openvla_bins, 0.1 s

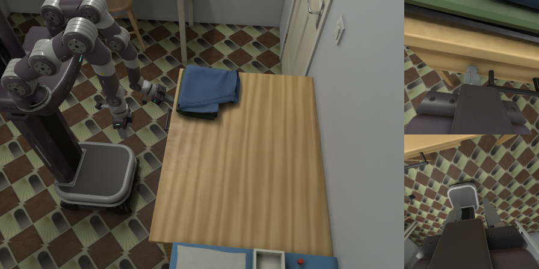R -319 -17 1461, 0 57 82, -10 82 -56, 52. L -144 -168 1830, 81 40 43, -10 82 -56, 0. Base. Camera 2140, -1 -57 -83

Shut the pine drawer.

128 128 128 128 128 128 142 129 128 128 128 128 128 0 128 128 128
